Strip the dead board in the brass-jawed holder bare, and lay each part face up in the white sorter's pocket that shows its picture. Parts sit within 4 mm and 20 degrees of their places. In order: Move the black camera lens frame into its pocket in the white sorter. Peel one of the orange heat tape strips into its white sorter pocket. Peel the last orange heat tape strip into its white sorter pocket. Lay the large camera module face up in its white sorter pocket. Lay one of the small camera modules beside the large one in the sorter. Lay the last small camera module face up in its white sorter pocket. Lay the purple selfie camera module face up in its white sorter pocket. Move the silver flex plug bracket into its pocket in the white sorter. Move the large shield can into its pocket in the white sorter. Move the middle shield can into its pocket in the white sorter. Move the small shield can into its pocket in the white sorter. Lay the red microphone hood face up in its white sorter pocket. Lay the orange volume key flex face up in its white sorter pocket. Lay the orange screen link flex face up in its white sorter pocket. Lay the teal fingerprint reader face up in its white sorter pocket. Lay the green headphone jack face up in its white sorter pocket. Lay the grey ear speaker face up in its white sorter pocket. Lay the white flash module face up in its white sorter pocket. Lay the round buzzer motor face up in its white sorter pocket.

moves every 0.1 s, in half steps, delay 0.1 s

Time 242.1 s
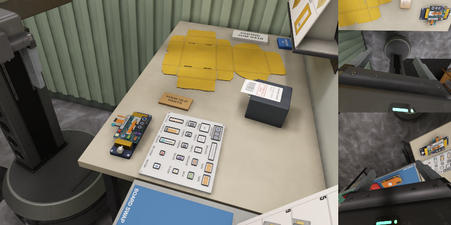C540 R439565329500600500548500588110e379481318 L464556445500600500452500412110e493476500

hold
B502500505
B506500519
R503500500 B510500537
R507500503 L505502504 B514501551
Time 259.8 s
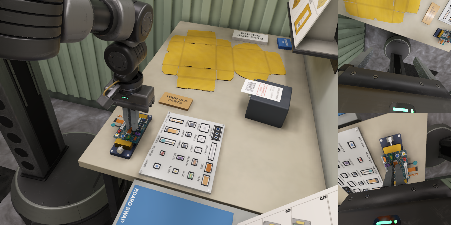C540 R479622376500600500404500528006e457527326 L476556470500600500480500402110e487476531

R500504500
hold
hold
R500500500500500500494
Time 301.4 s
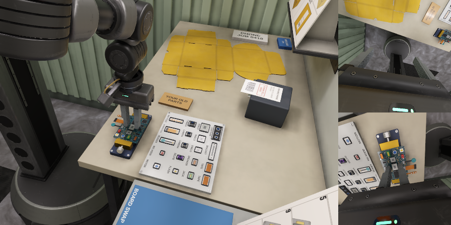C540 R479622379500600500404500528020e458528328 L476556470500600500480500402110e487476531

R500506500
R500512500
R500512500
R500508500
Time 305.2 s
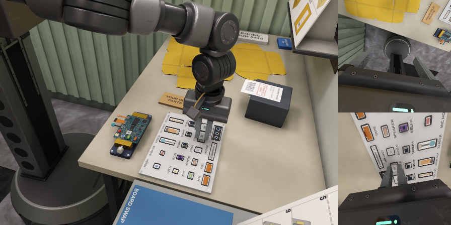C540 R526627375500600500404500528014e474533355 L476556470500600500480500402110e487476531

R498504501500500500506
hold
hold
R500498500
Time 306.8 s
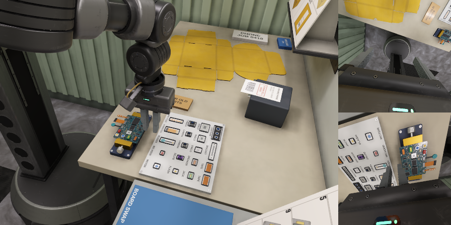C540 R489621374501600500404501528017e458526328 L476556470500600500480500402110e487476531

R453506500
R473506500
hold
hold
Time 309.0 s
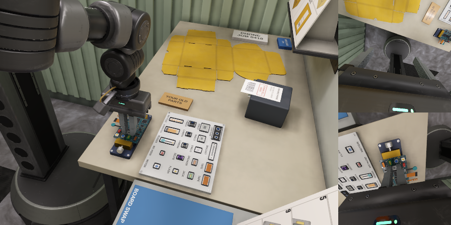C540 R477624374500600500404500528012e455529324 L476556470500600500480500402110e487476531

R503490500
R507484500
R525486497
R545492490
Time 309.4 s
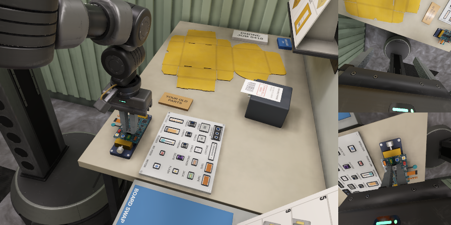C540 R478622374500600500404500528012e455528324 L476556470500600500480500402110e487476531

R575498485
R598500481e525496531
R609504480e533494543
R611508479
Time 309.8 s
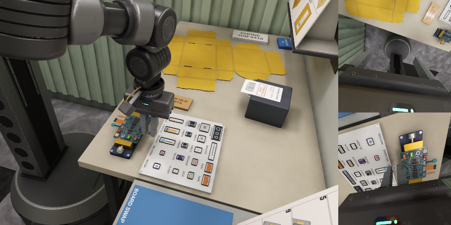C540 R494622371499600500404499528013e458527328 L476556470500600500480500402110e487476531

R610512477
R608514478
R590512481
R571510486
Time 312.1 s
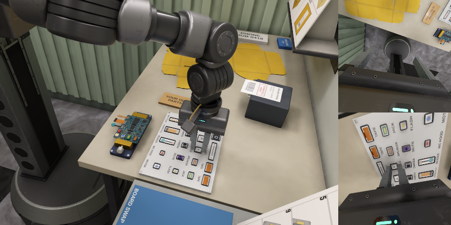C540 R523627365500600500404500528018e470532347 L476556470500600500480500402110e487476531

R434474511e470472442
R411478517e463472435
R398484520
R396488521
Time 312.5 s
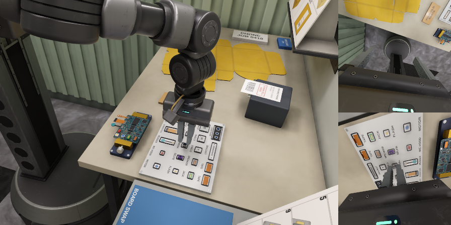C540 R512622367500600500404501528011e465527337 L476556470500600500480500402110e487476531

R394494520
R395496519
R394500520
R398502520e477502472
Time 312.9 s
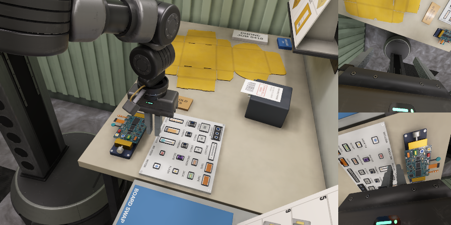C540 R491620371501600500404501528011e458527327 L476556470500600500480500402110e487476531

R413504516e484502482
R433506514e491504487
R459508508e495508494
R476506505e499504498
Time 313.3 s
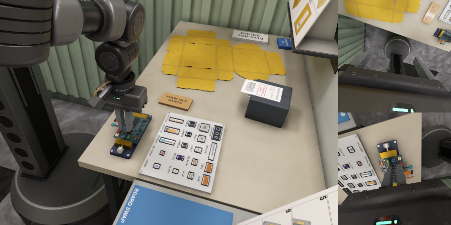C540 R474621375501600500404501528011e454528323 L476556470500600500480500402110e487476531

hold
R497500500
hold
hold
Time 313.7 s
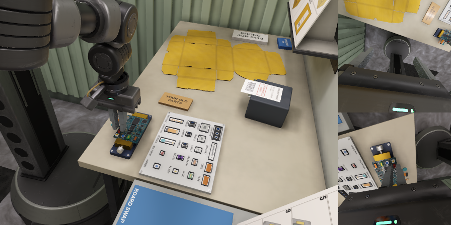C540 R471622375500600500404500528011e454528323 L476556470500600500480500402110e487476531

hold
R500506500
R500512500
R500512500
hold
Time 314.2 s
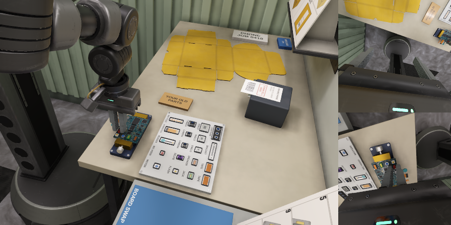C540 R471623375500600500404500528011e454529323 L476556470500600500480500402110e487476531

R501502502
R500500503500500500489
R498500501
hold
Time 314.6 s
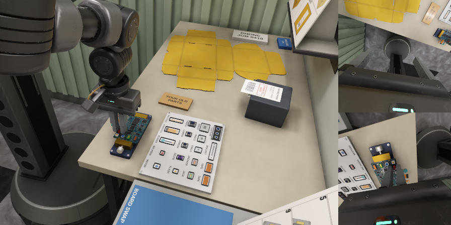C540 R471624375500600500404500528007e454530323 L476556470500600500480500402110e487476531

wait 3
R500498500
R500496500
R500494500
R502490499
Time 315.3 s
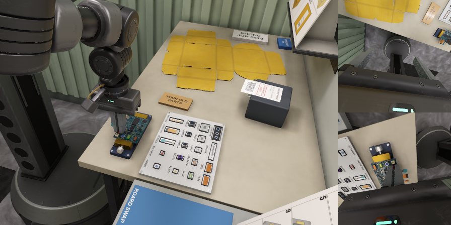C540 R471623375500600500404500528005e454529323 L476556470500600500480500402110e487476531

R505488496
R520488490
R539492482
R563496471
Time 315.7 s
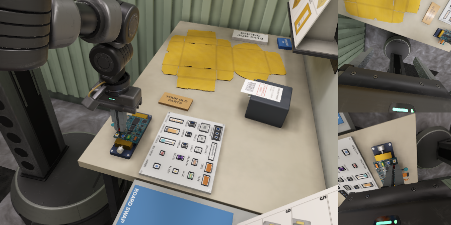C540 R472621375500600500404500528005e454528323 L476556470500600500480500402110e487476531

R583500462
R593508457e511500512
R590514457e517502520
R576518465
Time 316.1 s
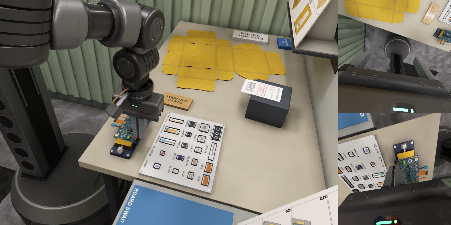C540 R487621368499600500404499528005e454528324 L476556470500600500480500402110e487476531

R557520473
R533518484
R517510493
R506506498
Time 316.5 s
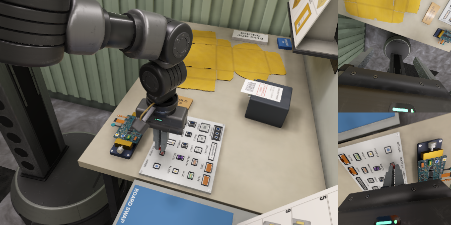C540 R499625362499600500404499528005e457529327 L476557470500600500480500402110e487476531

hold
hold
hold
R500506500
R498512501
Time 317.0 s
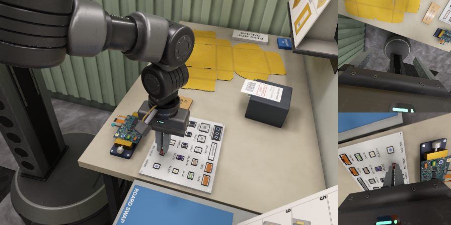C540 R500626362500600500404500528005e458530327 L476556470500600500480500402110e487476531

R498512501
R500508500500500500510
R502502499500500500506
R500500500
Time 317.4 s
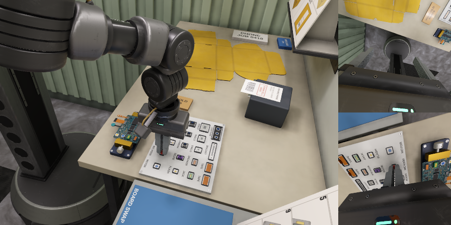C540 R500628362500600500404500528005e458531328 L476556470500600500480500402110e487476531

hold
hold
R500492500
R498484501
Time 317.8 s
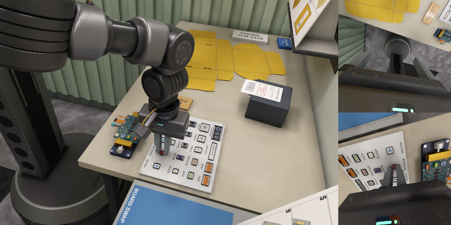C540 R500628362500600500404500528011e458531328 L476556470500600500480500402110e487476531

R491474509
R480468520500500500530
R459470539
R440478556e499484498
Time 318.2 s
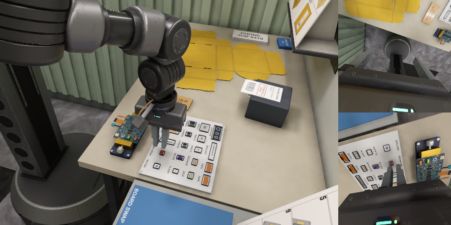C540 R497623364500600500404500528012e457529327 L476556470500600500480500402110e487476531

R429490569
R426496571
R425500574e520492525
R427502570e527484537
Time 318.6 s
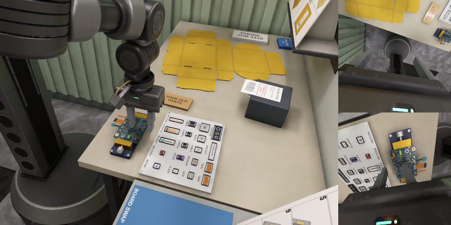C540 R484621378500600500404500528041e458527328 L476556470500600500480500402110e487476531

R438504557e525492534
R451504545e520500528
R470506530
R483506515
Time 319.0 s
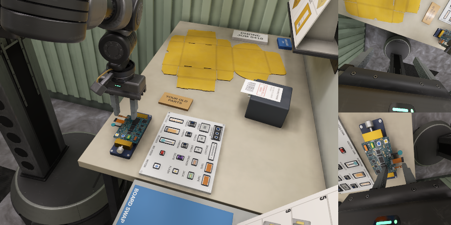C540 R472621388500600500404500528041e463526334 L476556470500600500480500402110e487476531

hold
R498500501
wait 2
R500506500
R500512500
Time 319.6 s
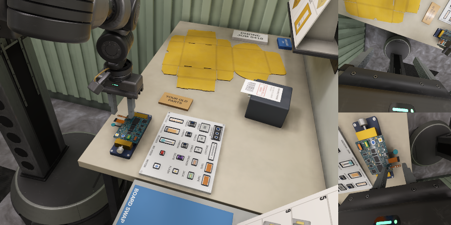C540 R471622390500600500404500528041e464526336 L476556470500600500480500402110e487476531

R500514500
R500508500
R500504500
hold
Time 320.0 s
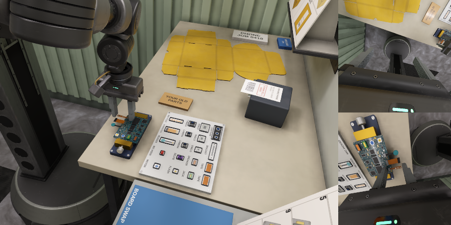C540 R471624390500600500404500528041e464528336 L476556470500600500480500402110e487476531

R500500500500500500489
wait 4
R500498500
hold
R500496500
R500492500
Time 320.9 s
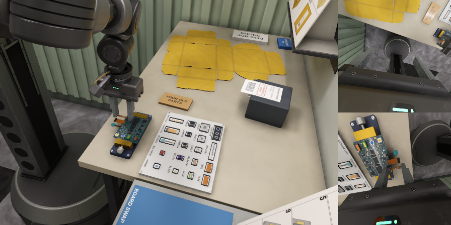C540 R471624390500600500404500528035e464528336 L476556470500600500480500402110e487476531

R500486500
R510488500
R527490503
R551494505
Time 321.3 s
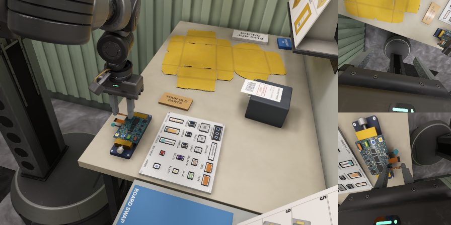C540 R472622390500600500404500528035e464527336 L476556470500600500480500402110e487476531

R574498506
R589500507
R595500508e520494535
R595500508e522494541
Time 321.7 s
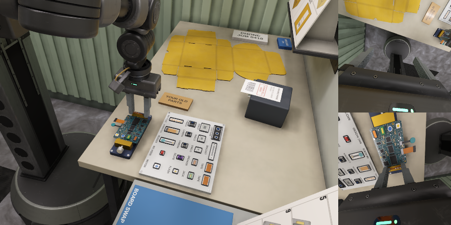C540 R487622391499600500404499528035e467526342 L476556470500600500480500402110e487476531

R593504509e524500547
R582512507
R565518505
R544518503
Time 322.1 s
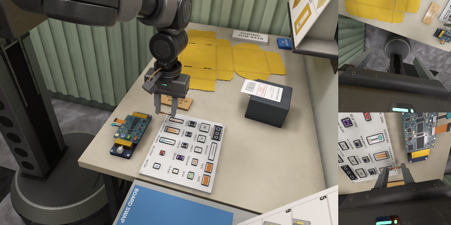C540 R503623392499600500404499528035e471526349 L476556470500600500480500402110e487476531

R524514502
R508508501
hold
R500500500
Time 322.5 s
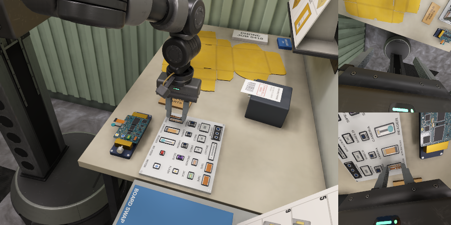C540 R509626393500600500404500528035e473529353 L476556470500600500480500402110e487476531

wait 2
R500508500
R500514500
R500512500
R500506500500500500510
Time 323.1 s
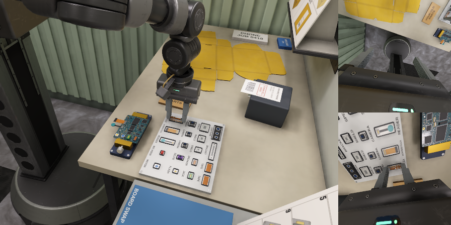C540 R509627393500600500404500528035e473530353 L476556470500600500480500402110e487476531

R500504500500500500506
hold
hold
R497498500
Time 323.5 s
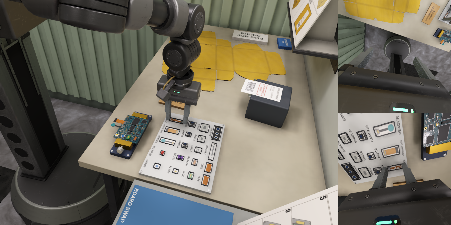C540 R509628393500600500404500528041e473530353 L476556470500600500480500402110e487476531

R497492500
R497484500
R489474498
R474468494
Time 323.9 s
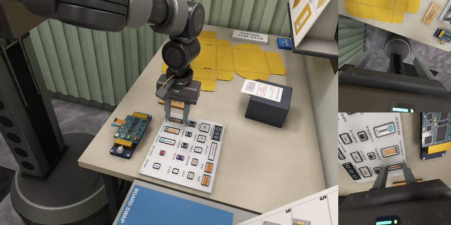C540 R509627393500600500404500528041e473530352 L476556470500600500480500402110e487476531

R447470489
R418480483e474478447
R401490480
R398496478
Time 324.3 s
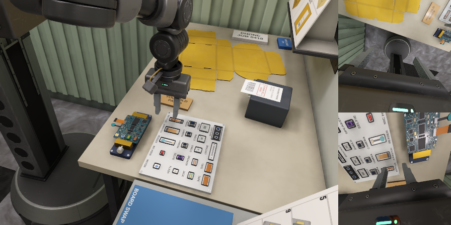C540 R499621391500600500404500528041e469526345 L476556470500600500480500402110e487476531

R399500480
R403502482
R417504484
R433506487
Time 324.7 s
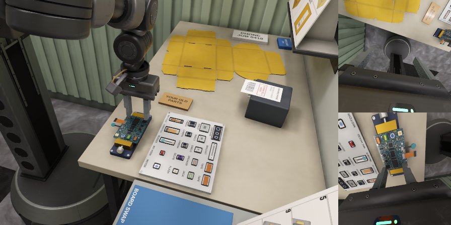C540 R479621387500600500404500528041e463525335 L476556470500600500480500402110e487476531

R460506492
R478504496
hold
hold
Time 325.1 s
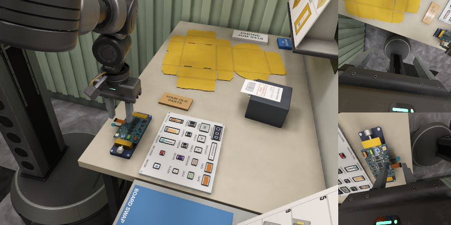C540 R470622385500600500404500528041e461527331 L476556470500600500480500402110e487476531

hold
R500508500
R500514500
R500514500
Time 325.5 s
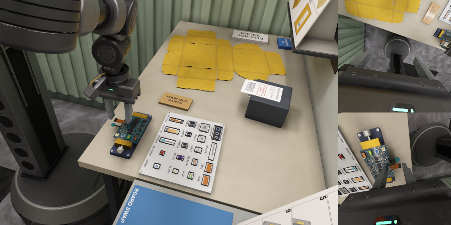C540 R470623385500600500404500528041e461527331 L476556470500600500480500402110e487476531

R500508500
hold
hold
R500500500500500500489
hold
